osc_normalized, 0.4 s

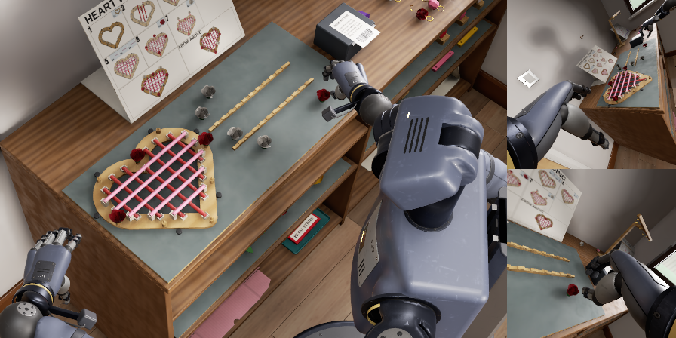R 201 -589 104, 21 -43 -88, 40 -78 48, 25, tips 15 27 124, 24 67 125, 6 67 125, -10 40 66, -22 39 60. L 660 70 247, -2 -40 -91, -5 91 -40, 96, tips 15 12 123, 21 -106 124, 4 -106 125, -13 -107 122, -28 -104 102. Camera 296 711 1621, 3 -56 -83, -99 -14 5

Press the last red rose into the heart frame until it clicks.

[0.025, -0.040, -0.204, 0.000, 0.000, 0.000, 0.17, 0.000, -0.009, 0.000, 0.000, 0.009, 0.000, 0.000, 0.008, 0.000, 0.000, 0.000, 0.000, 0.000, 0.000, 0.000, 0.000, 0.000, 0.000, 0.000, 0.000, 0.000, -1.00, 0.000, 0.000, 0.000, 0.000, 0.000, 0.000, 0.000, 0.000, 0.000, 0.000, 0.000, 0.000, 0.000, 0.000, 0.000]
